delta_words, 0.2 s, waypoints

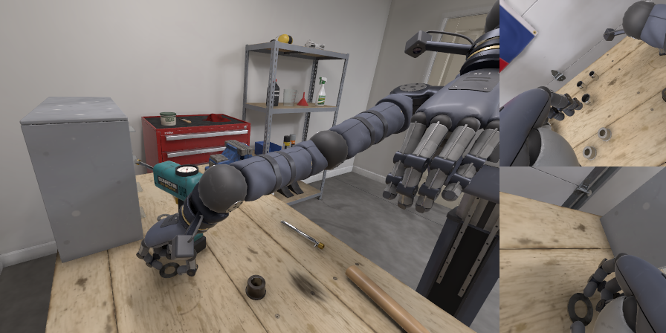R -132 354 339, 2 99 10, -98 0 20, 19, tips 17 21 107, 17 68 108, 6 44 66, -10 40 59, -21 40 53. L 219 109 261, 0 100 0, 83 0 55, 96, tips 15 12 123, 21 -106 124, 4 -106 125, -13 -107 122, -28 -104 102. Camera 387, 2 36 93, 100 -6 0

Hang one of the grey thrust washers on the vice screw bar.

R down 1 tipaway 0 close 14t499502499i501496498m500500498r499501499l500500500 L right 0
